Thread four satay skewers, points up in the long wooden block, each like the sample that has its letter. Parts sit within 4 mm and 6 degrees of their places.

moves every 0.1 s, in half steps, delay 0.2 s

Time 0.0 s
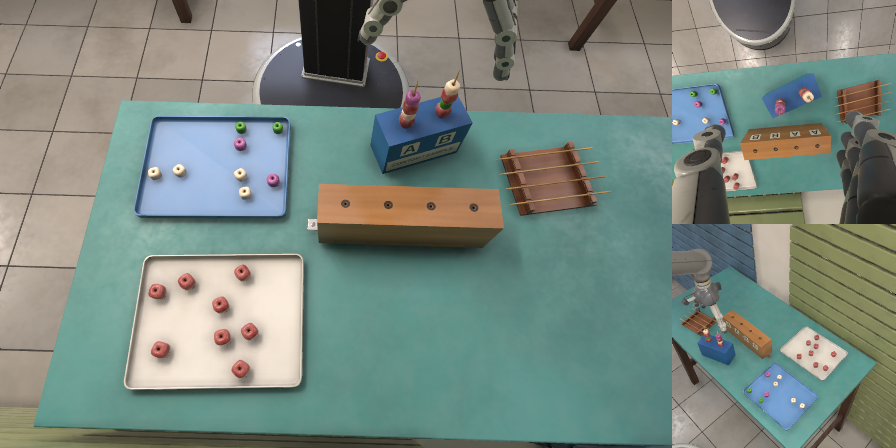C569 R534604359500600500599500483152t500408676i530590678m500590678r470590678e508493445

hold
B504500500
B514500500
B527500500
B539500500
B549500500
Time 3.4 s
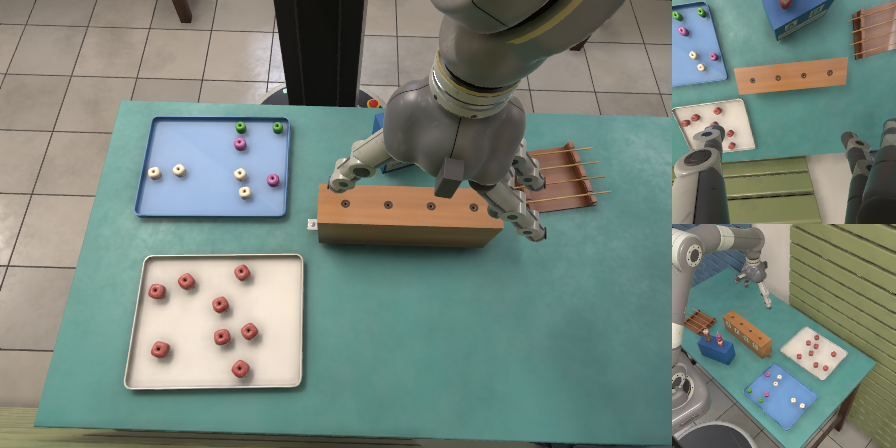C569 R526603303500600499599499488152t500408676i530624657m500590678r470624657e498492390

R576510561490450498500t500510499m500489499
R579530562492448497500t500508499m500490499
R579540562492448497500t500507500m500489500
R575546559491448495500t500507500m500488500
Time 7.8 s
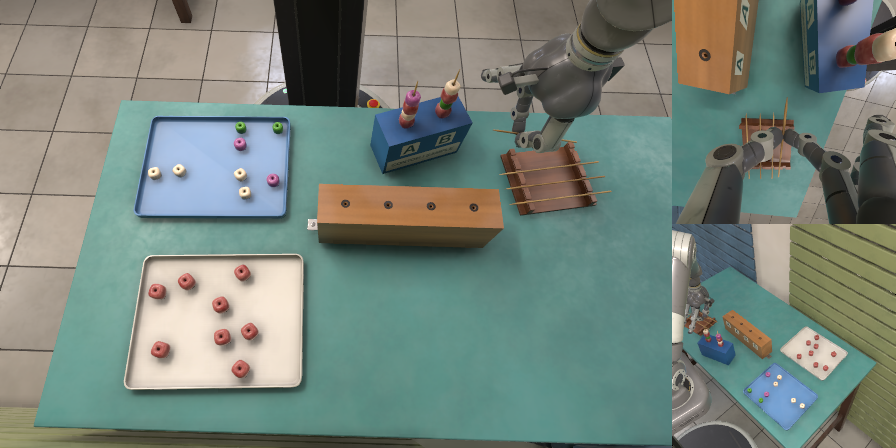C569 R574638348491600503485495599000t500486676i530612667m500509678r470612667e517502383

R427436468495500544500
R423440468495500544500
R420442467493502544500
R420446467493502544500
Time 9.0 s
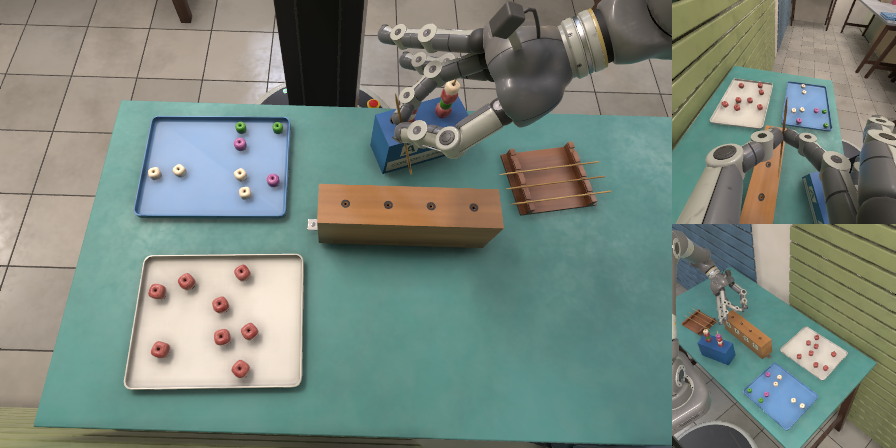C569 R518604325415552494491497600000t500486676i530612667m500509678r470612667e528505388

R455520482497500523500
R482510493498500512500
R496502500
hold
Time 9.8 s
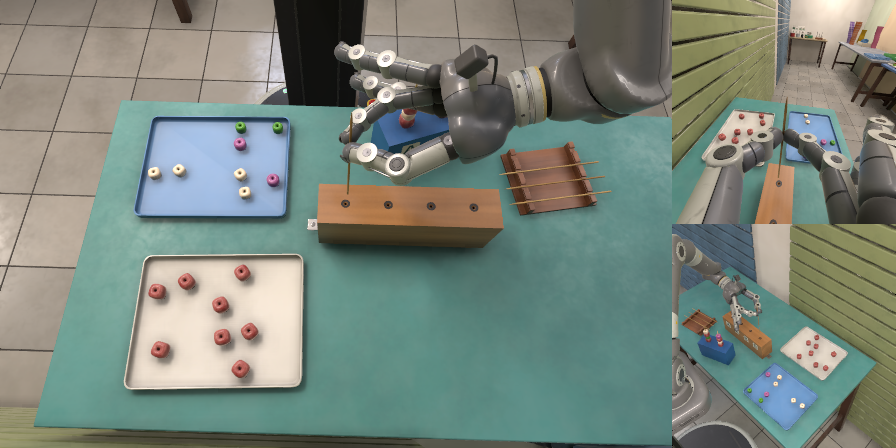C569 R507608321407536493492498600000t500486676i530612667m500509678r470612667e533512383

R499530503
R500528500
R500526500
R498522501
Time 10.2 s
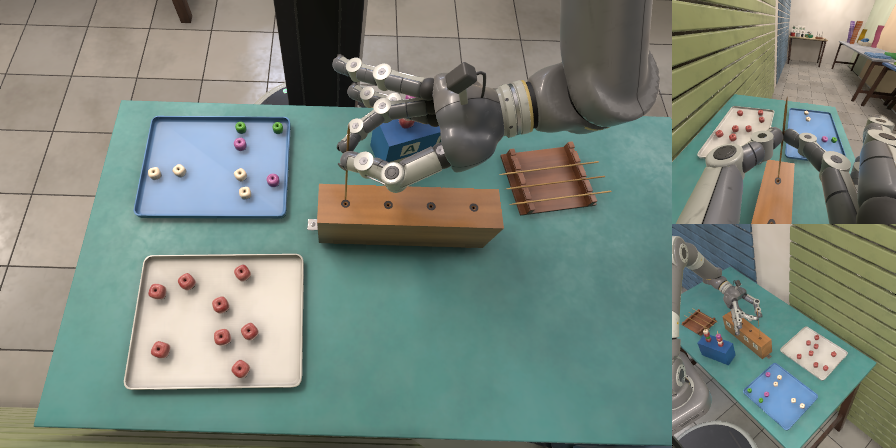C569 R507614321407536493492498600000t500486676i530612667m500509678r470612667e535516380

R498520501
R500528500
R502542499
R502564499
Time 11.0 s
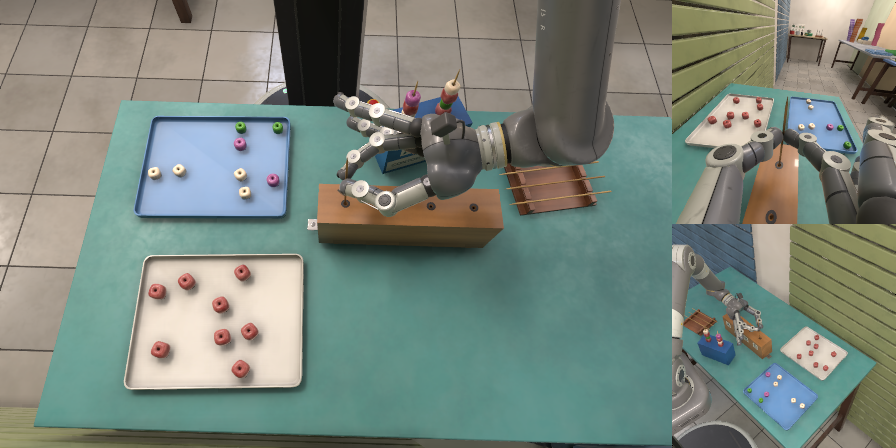C569 R507635321406535494492497600000t500486676i530612667m500509678r470612667e539531372

Rt500499500i500501500m500501500r500501500
Rt500498500m500502500
Rt500496500i500502499m500503500r500502499
Rt500495500i500501500m500504500r500501500
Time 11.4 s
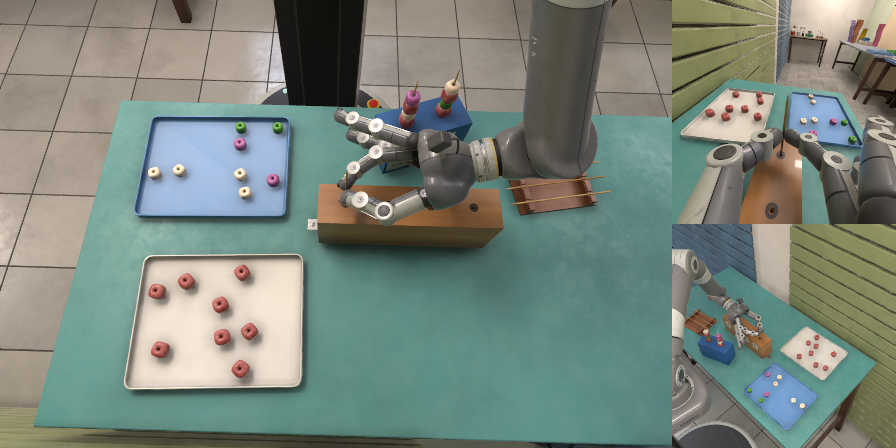C569 R508640321406534493492497600002t500485676i530611668m500510679r470611668e541534371

Ri500506495m500506499r500506495
Ri500509493r500509493
Ri500505496r500505496
Rt500500499i500505496r500505496
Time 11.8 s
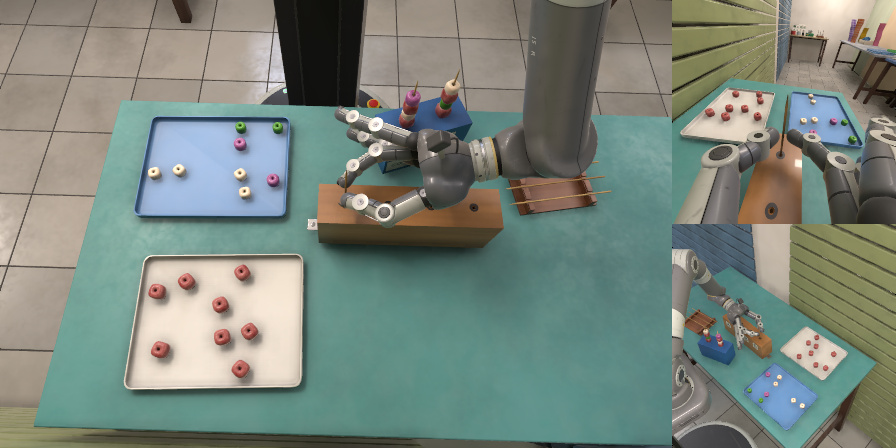C569 R507640321406534493492497600011t500481677i530614666m500515678r470614666e541534371

R502496499i500506495r500506495
R520476502501500497500i500506494r500506494
R541450504501500491500
R544424507500500480500
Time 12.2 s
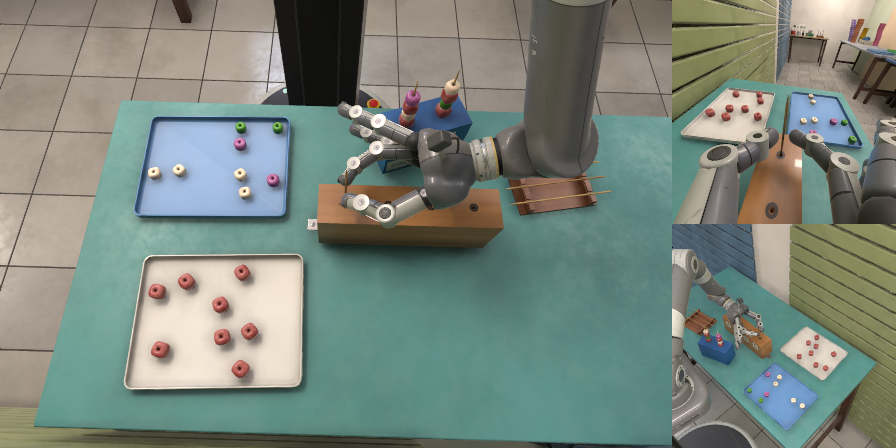C569 R509638321407535493491496600013t500481676i530622660m500517678r470622660e541532372

R537410510503500471500
R544412516504500463500
R561424520503500462500i500501500r500501500
R576444524504500463500
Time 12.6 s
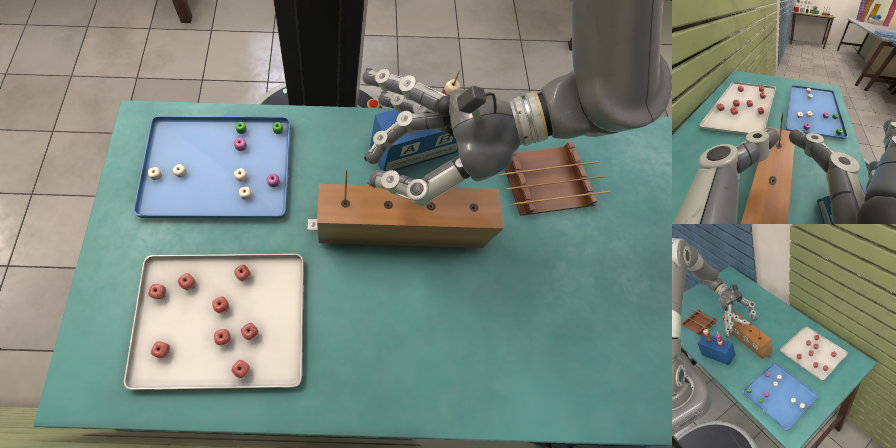C569 R520620324416554493490497599013t500481676i530624657m500517678r470624657e532513381

R585464526507500465500
R591484529506500463500
R591500529504500463500
R591514529506500463500t500502499i500498502m500495498r500498502
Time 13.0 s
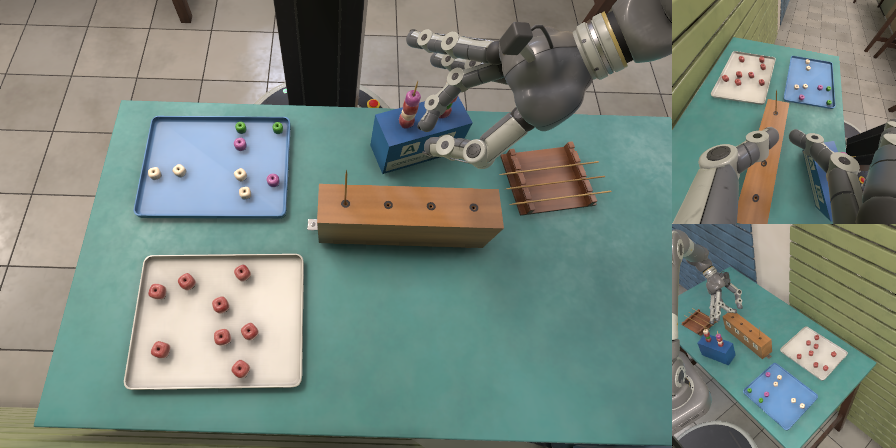C569 R539612330435575495488496599013t500481676i530625657m500517678r470625657e524502388

R590524527505500461500t500502500i500499500m500498500r500499500
R585536526505500461500i500499501m500496499r500499501
R584546527507500460500t500502499i500497503m500497499r500497503
R578554525507500460500t500499500i500503497m500501500r500503497
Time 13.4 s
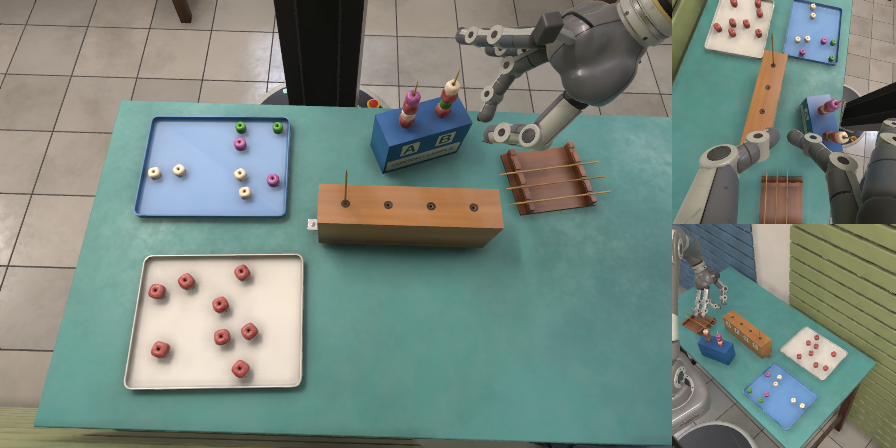C569 R559617336458591498487496599008t500483675i530622660m500514677r470622660e522501388

R573560523505500461500t500500501m500502501
R568566521505500461500
R563572521507500460500
R556580519507500460500
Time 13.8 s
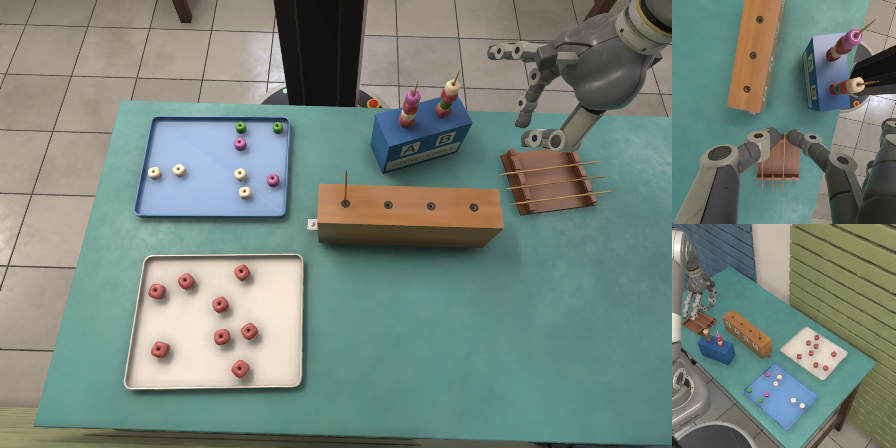C569 R576630342484599502486496599009t500482676i530624657m500515678r470624657e519503383

R550586515507500460500
R543590514506498458500
R536592513507500460500
R526584510507500465500
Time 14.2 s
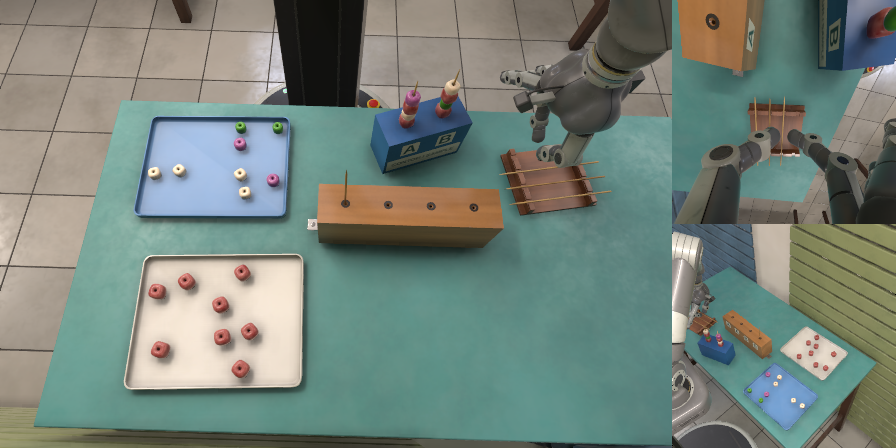C569 R589648346513599507484495599009t500483676i530625657m500515678r470625657e515511373

R516570506504500470500
R506542504
R501516502501500493500
hold
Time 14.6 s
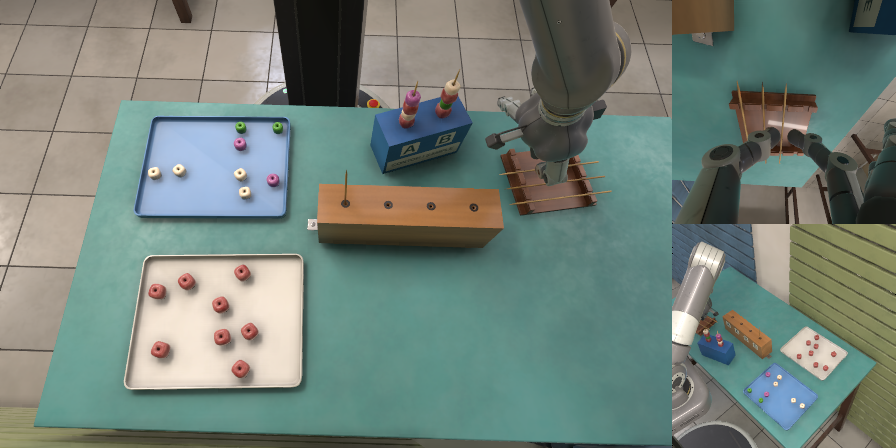C569 R593662347532594510483495598009t500483676i530625657m500515678r470625657e510523362

hold
hold
hold
R498502501
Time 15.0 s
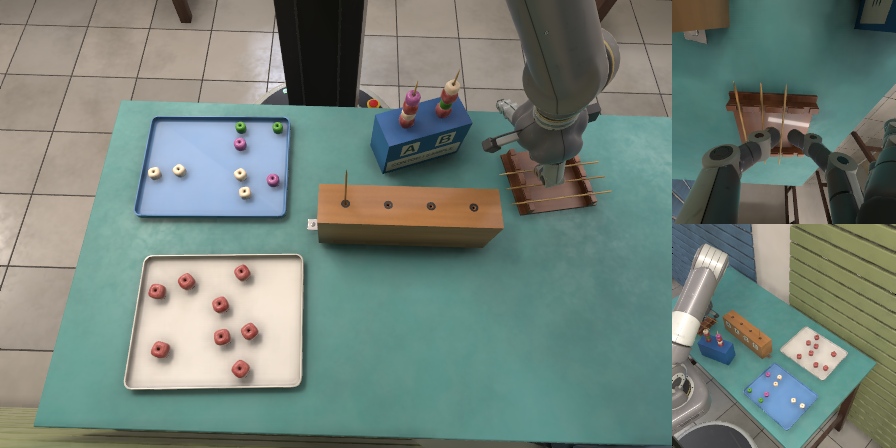C569 R594662347533594511483495598009t500483676i530625657m500515678r470625657e509523361

hold
R497502499
hold
R500500500
hold
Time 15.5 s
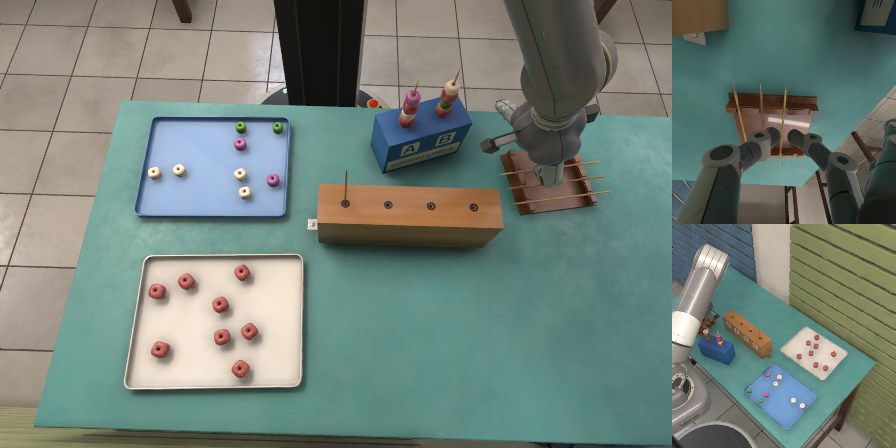C569 R593663347533594511483495598009t500483676i530625657m500515678r470625657e508524361

R501508502
R501522502
R502530499
R502530499
R500522500t500506499m500495500
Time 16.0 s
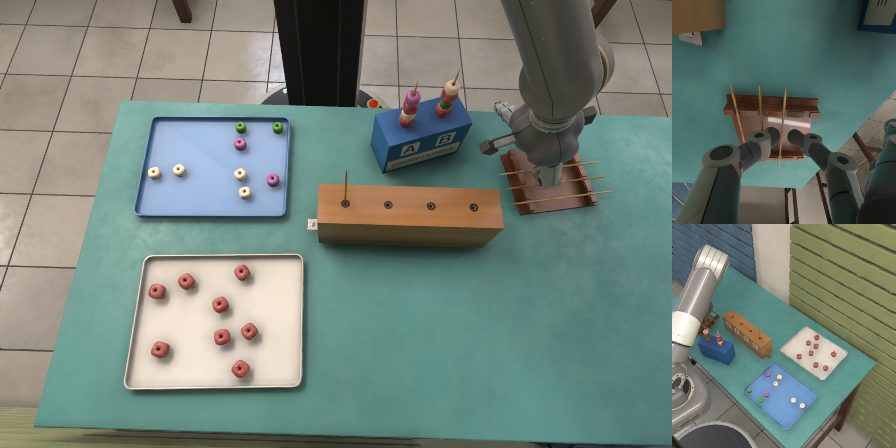C569 R594666348533594511483495598009t500483676i530625657m500515678r470625657e510526359

R498510501498500501500
Rt500506500m500495500
Rt500504500m500495500
R498482501500498504500t500501500i500499501m500497499r500499501
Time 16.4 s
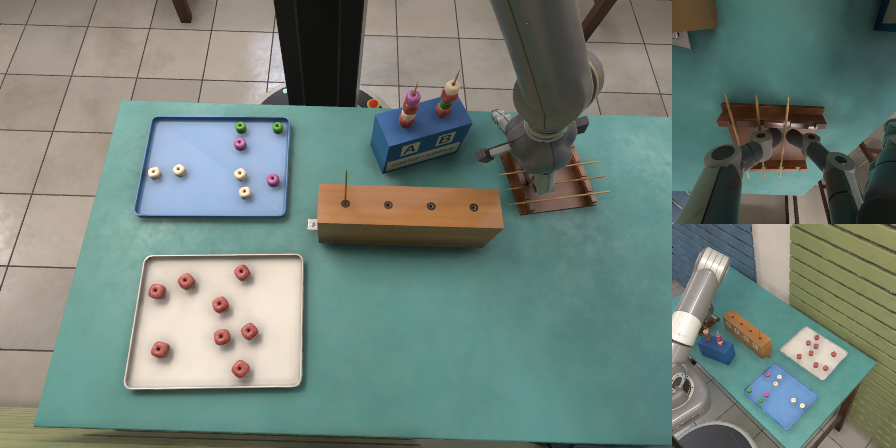C569 R594670347533594510483495598001t500487676i530625657m500511678r470625657e511528359

R498450501498496510500t500502498i500494505m500494497r500494505
R492420497496494521500i500493506m500495497r500493506
R482404493493488535500t500505498i500492506m500493497r500492506
R473398488490486542500i500492506m500494498r500492506e547434573
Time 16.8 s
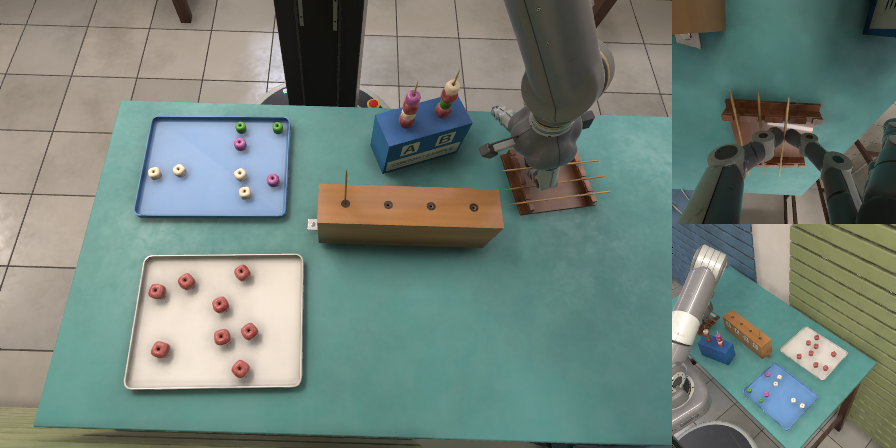C569 R593663347527596510481496598000t500487676i530622659m500510678r470622659e513520365

R466400486488486544500i500492506r500492506e546444572
R456404484489486546500e540458563
R447412479487486547500i500495503r500495503
R442416477485486546500
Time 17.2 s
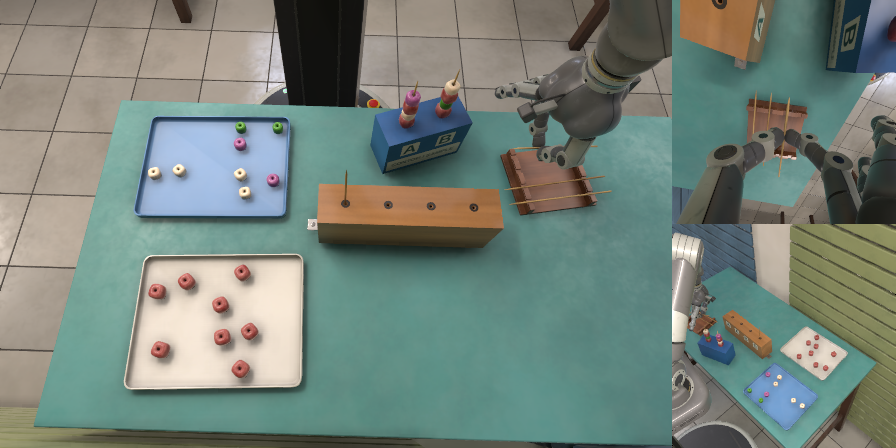C569 R585641345497600503472496596000t500488676i530612667m500510678r470612667e521507380

R438422477485486546500
R431428475482486545500
R425432473480486545500
R421438473480488545500
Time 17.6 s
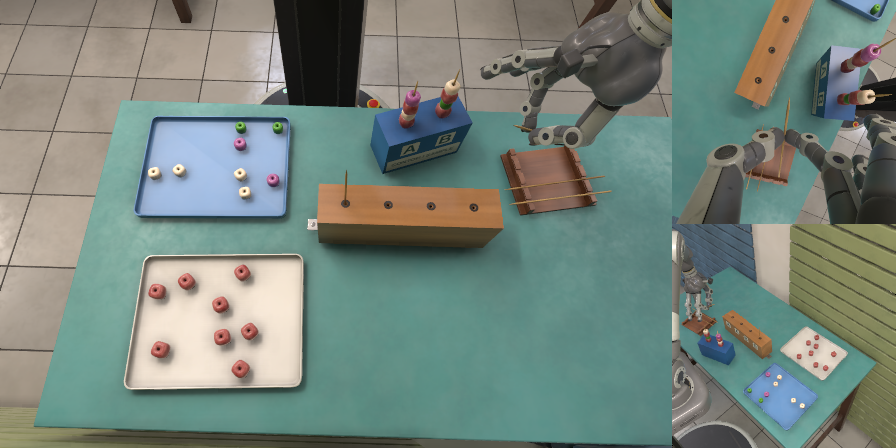C569 R571623339466593490463496593000t500488676i530608669m500510678r470608669e525502390

R418444472480488544500
R413452470478486544500
R410460469477486543500
R408472468477486543500
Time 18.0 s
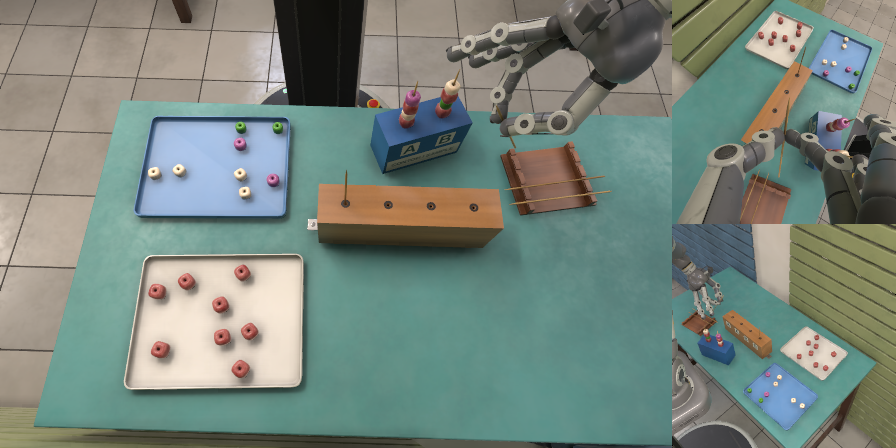C569 R553609332441576472454497589000t500488676i530608669m500510678r470608669e528498397

R403484466474486542500
R410502469476488536500
R431522477480490530500
R457526486485494522500
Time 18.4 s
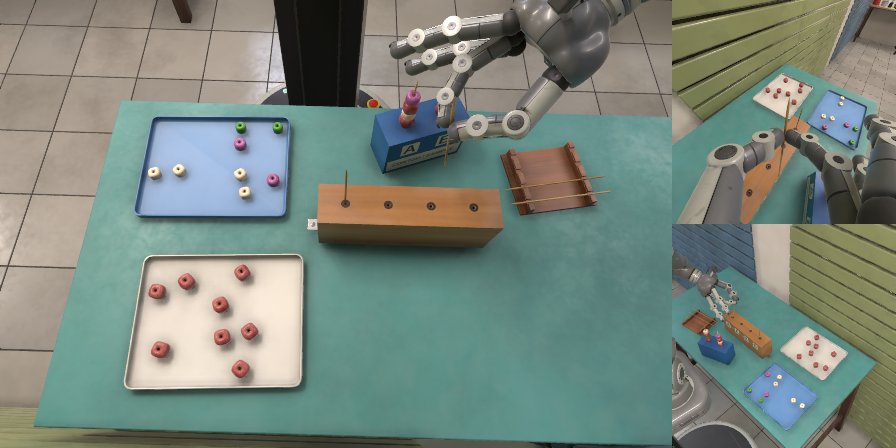C569 R532603325427549453445498584000t500488676i530608669m500510678r470608669e530498399

R482514494
Rt500503499
R498500501499500503500i500501500r500501500
hold
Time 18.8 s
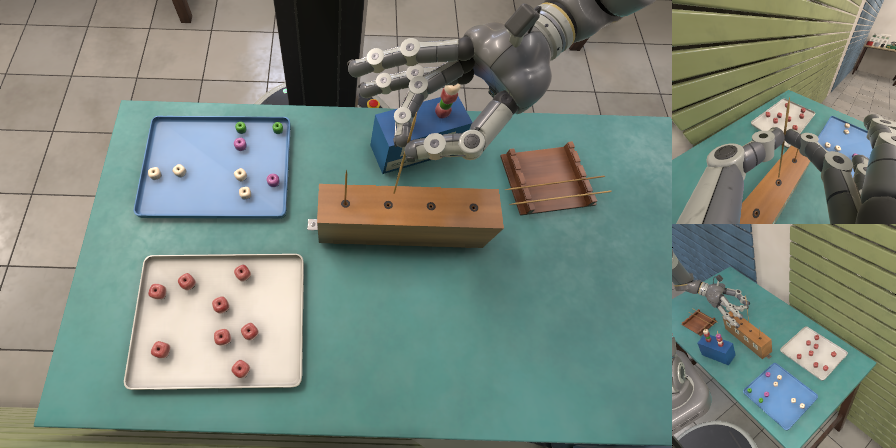C569 R525607322423536447443498582000t500488676i530608669m500510678r470608669e534502397

Rr500501499
hold
hold
R498500501
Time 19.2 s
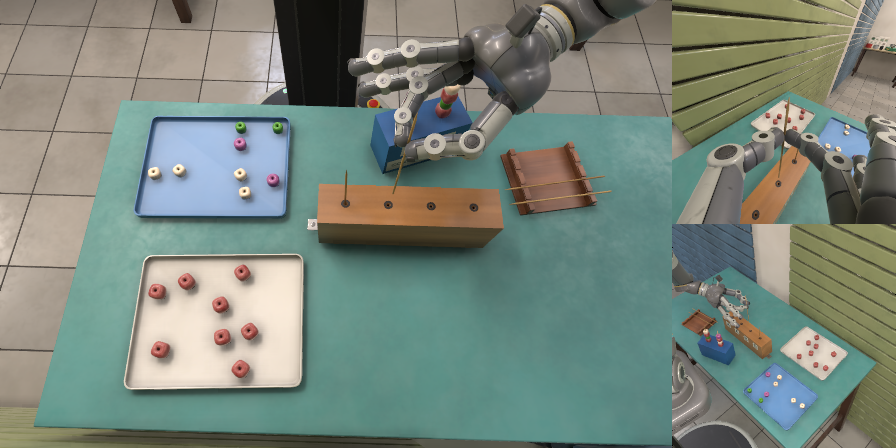C569 R525607322423535447443497582000t500488676i530610669m500510678r470609669e535502397

Ri500501499m500494498r500501500
R498498501
hold
hold
R499512498
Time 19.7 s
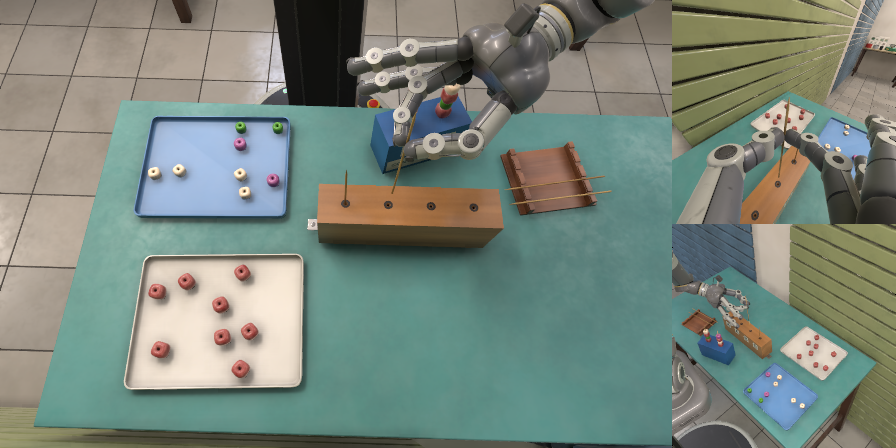C569 R524607322423535447443497582000t500488676i530610668m500510678r470611668e534502397

R499526498
R499530498
R500530500
R500528500
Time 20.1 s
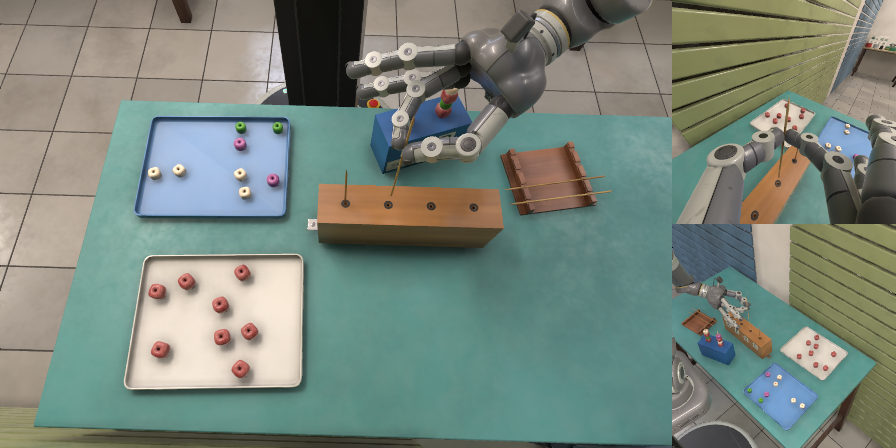C569 R524610322423535447443497582000t500488676i530610668m500510678r470610668e536505395

R500526500
R500522500
R500520500
R500528500
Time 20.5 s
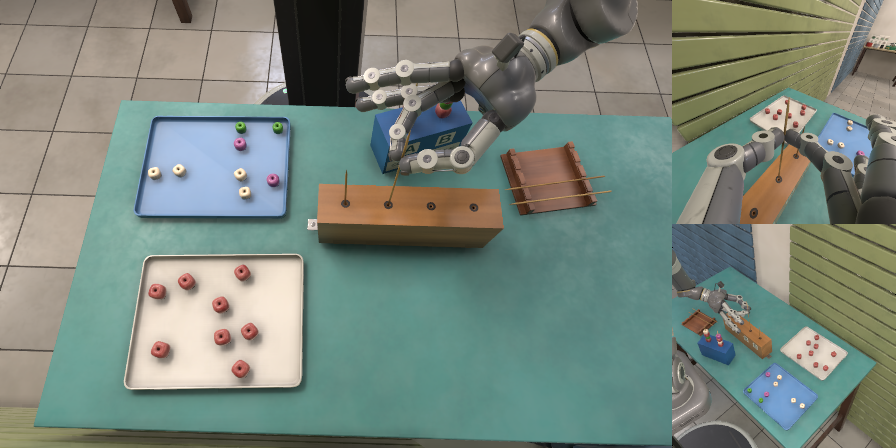C569 R524617322423535447443497582000t500488676i530610668m500510678r470610668e539509393

R500542500
R500562500502498499500
R500578500
R502574499
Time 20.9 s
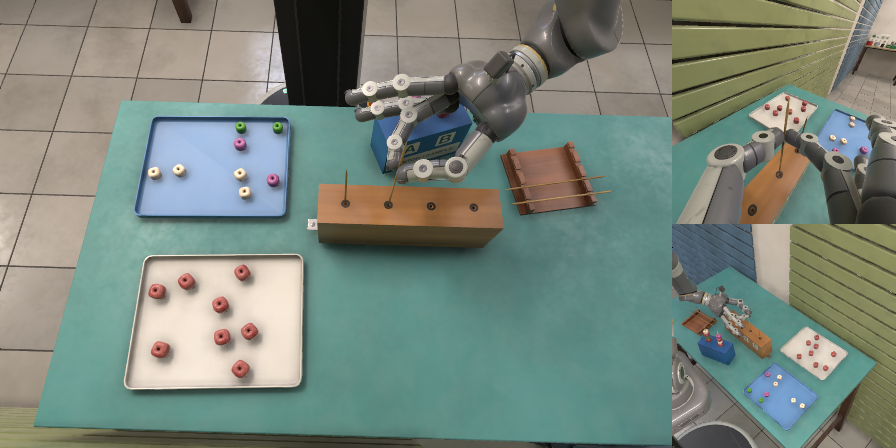C569 R524624321423535447443497582000t500488676i530610668m500510678r470610668e543515389

R502560499501500502500t500503499m500496498
R501534502t500501500m500498500
Rt500499500m500501500
R498500501501500497500t500498500m500502500
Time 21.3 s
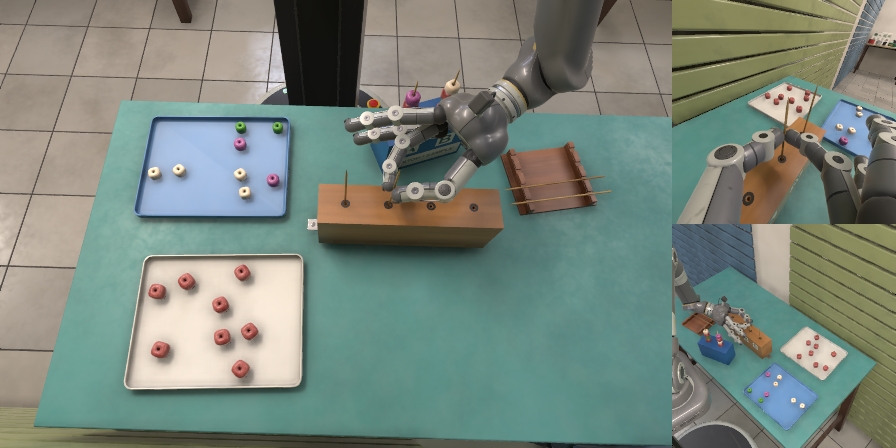C569 R525639321422534447443496582000t500488676i530610668m500510678r470610668e548525384

Rt500496500m500503500
Rt500495500m500504500
Rt500495500i500507495m500505500r500507495
Ri500510492r500510492
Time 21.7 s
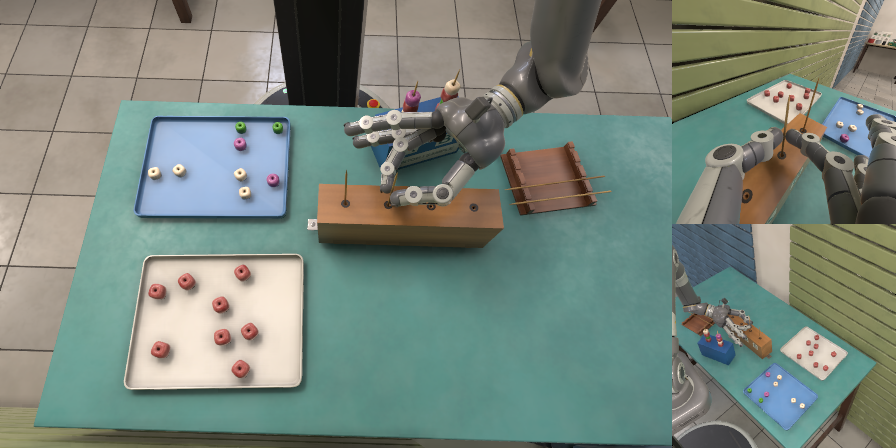C569 R524640321423535447443496582004t500485676i530610668m500513679r470610668e548525384

Ri500511492r500511492
Ri500508494r500508494
R503496501i500505496r500505496
R520478507501500497500e492482506
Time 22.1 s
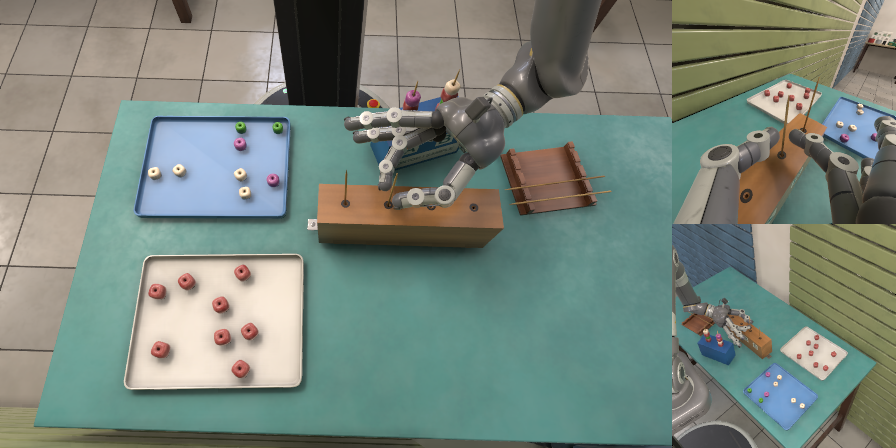C569 R525640321423535447443496582012t500481676i530621660m500517679r470621660e547525384

R541458509505504491500r500501499
R557448482515510478500i500501499
R571450452524514464500
R583464449527516456500
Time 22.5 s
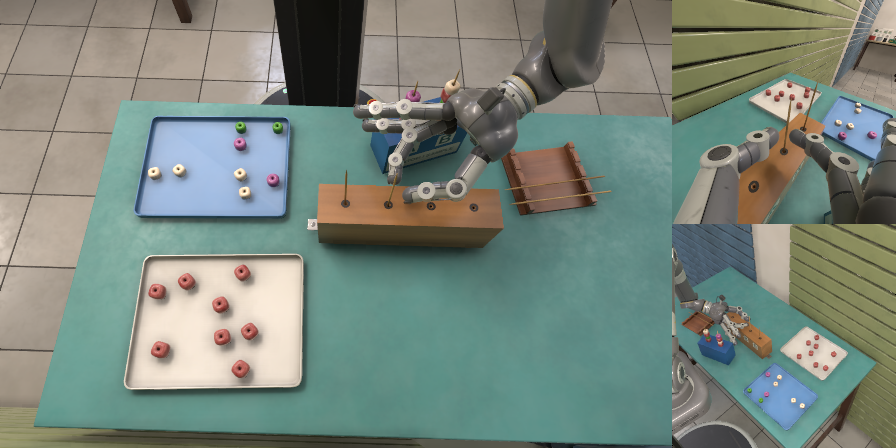C569 R531634323424541450444496583013t500481676i530624657m500517679r470624658e543518386

R594482466526516454500r500502498
R605498485525516452500
R603512497525516452500t500501500m500498499r500502498
R597524508523516451500t500504499i500497503m500493498r500500499
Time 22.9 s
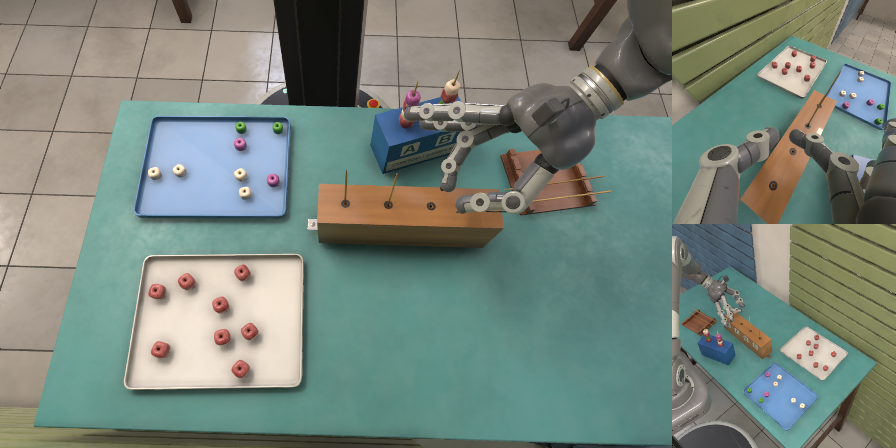C569 R551628315437572470453496588013t500481676i530625657m500517679r470623659e534515380

R593534519520516450500t500501500i500501500m500499500r500502498
R586544528520516450500t500501500m500499500r500504496
R580552533519516448500i500501499r500505496
R570562542517518447500m500501500r500505496
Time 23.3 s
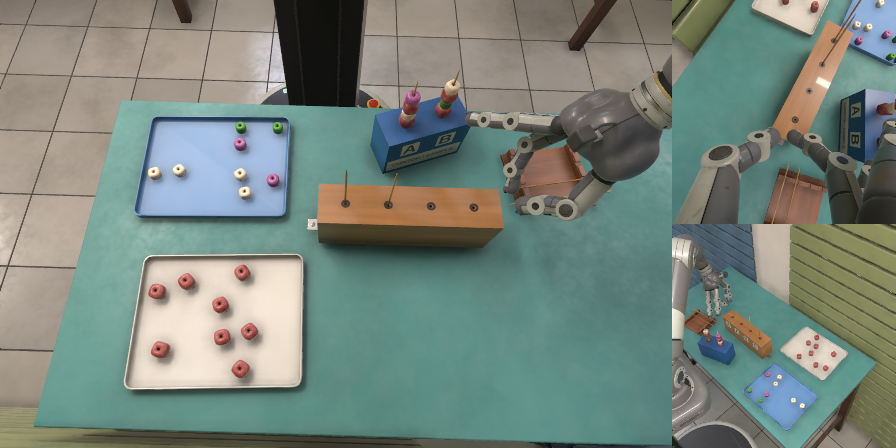C569 R573634318464593490464496593008t500483676i530624657m500514678r470620661e528519372

R561566550517518447500
R550572555516516445500r500501499
R538576558514516446500r500501499
R523570553510516452500i500502498
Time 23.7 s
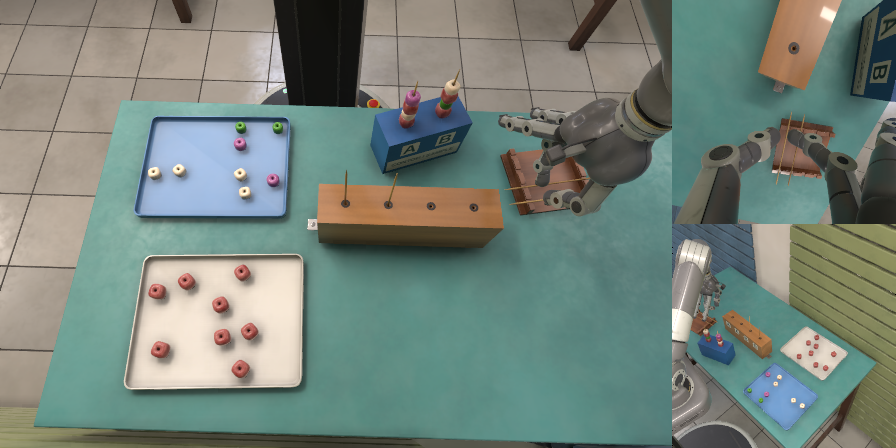C569 R589648328500600505474495597009t500483676i530623658m500515678r470624658e517523364

R513556545508512462500
R506532528505506476500
R500512511
hold
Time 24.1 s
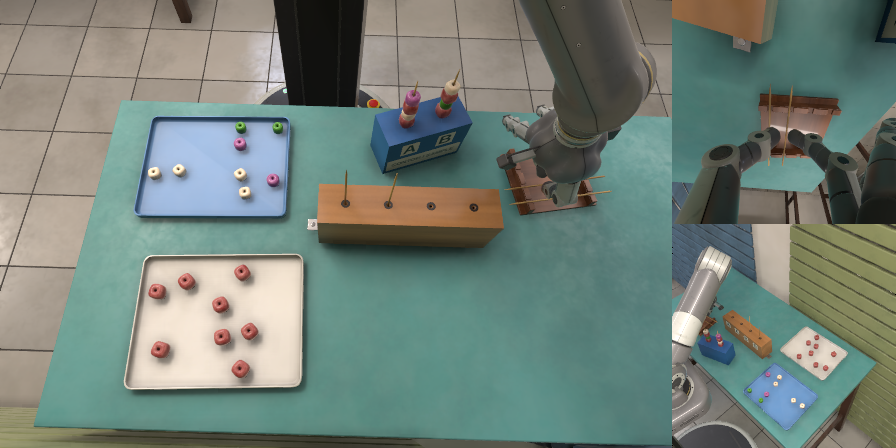C569 R595662339530595510483495598009t500483676i530623659m500515678r470623658e506528357

R498502501
hold
hold
R499514498
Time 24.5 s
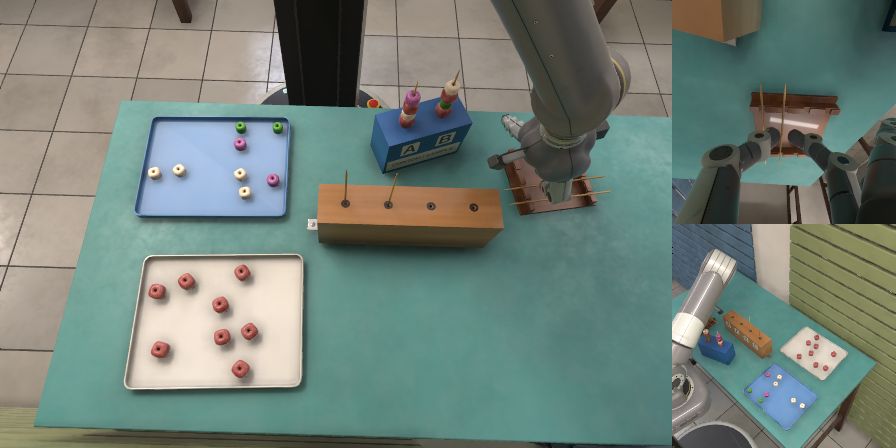C569 R595662340533594510483495598009t500483676i530623659m500515678r470623658e505529357

R499530498
R497536499502498499500
R498530501t500504500i500502498m500496500
R501516502500500500500t500505500m500495500
